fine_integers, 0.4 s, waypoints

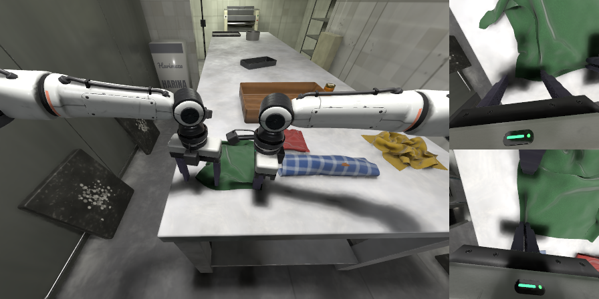R 414 -103 13, 0 -1 -100, 99 -14 0, 4. L 430 75 17, 1 0 -100, -16 -99 0, 90. Base. Head 0 45. Camera 151 0 430, 71 0 -71, 0 -100 0
41380,-10298,1326,23681,20607,-95,415,43029,7452,1711,-31281,2559,-81,9001,0,0,0,-11,7835

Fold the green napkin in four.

41427,-10390,874,23695,20613,-75,0,43069,7447,1696,-31281,2559,-71,9000,-1,2,2,-34,7833
